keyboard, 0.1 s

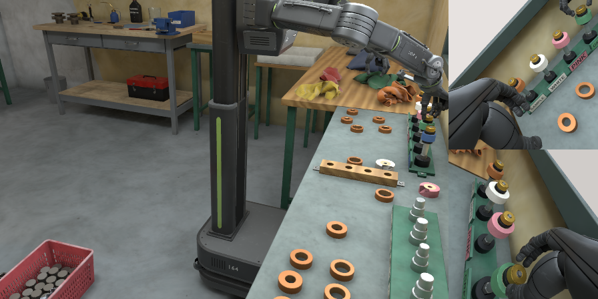R 661 422 1130, 0 100 0, 88 0 47, 32, tips 13 17 105, 20 61 105, 5 62 105, -8 34 56, -18 33 50. L 605 368 1474, 1 100 -1, -87 1 49, 37, tips 13 -15 104, 20 -64 106, 5 -64 105, -9 -34 55, -18 -33 50. Base. Camera 563, 0 43 90, 100 0 0

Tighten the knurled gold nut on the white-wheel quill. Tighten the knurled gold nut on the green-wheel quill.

L> a1 w1
